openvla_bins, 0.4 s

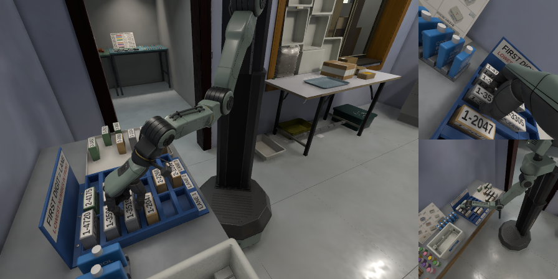R -243 209 609, -2 84 54, -91 21 -36, 16, tips 21 32 148, 21 79 150, 8 54 76, -13 52 68. Base. Camera 587, -1 -84 -54

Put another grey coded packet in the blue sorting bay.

128 130 129 128 128 128 44 126 113 131 126 141 132 128 128 128 128 128 128 128 128 128
